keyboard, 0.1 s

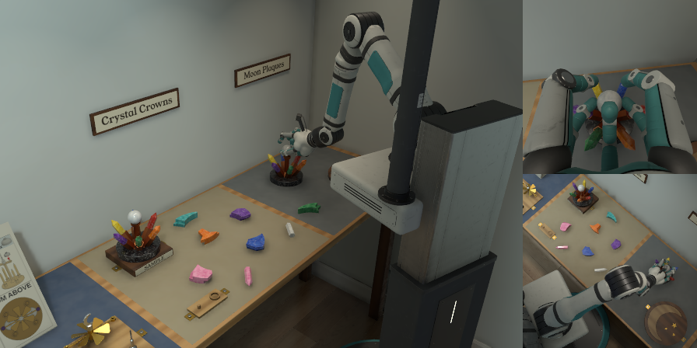R 112 834 1799, -56 52 65, 72 69 7, 43, tips 0 -41 147, 38 -12 147, 17 21 151, 12 -17 103, -27 -10 151. Camera 1776, 0 47 88, 100 -1 0

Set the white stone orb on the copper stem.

> f2 x15
